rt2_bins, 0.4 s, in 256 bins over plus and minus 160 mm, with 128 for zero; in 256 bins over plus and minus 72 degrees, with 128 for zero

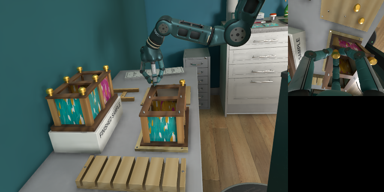R 347 365 161, -1 0 -100, -75 -67 1, 20, tips 0 -19 152, 15 9 152, -15 9 153. Base. Camera -560 735 525, 86 -30 -40, -37 -92 -11

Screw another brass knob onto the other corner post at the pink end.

0 128 128 126 128 128 118 247 128 130 127 125 126 126 131 126 126 128 128 128
